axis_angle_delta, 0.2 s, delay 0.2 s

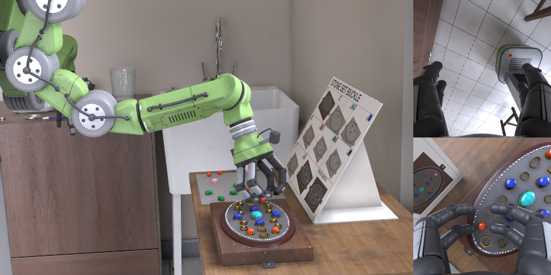R 440 -477 55, 14 -40 -91, -94 -34 0, 22, tips 18 -19 131, 18 19 131, -18 19 130, -18 -19 130. L 278 426 87, 0 0 -100, 0 -100 0, 126, tips 18 74 147, 18 -74 147, -18 -74 147, -18 74 147. Base. Camera -367 -1688 541, 46 86 -23, 87 -48 -4

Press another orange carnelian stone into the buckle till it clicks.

right position: -0.1 0.0 0.7; thumb: 0.0 0.0 0.0; index: 0.0 0.0 0.0; middle: 0.0 0.0 0.0; ring: 0.0 0.0 0.0
left position: 0.0 0.0 0.0
base: 0.0 0.0 0.0
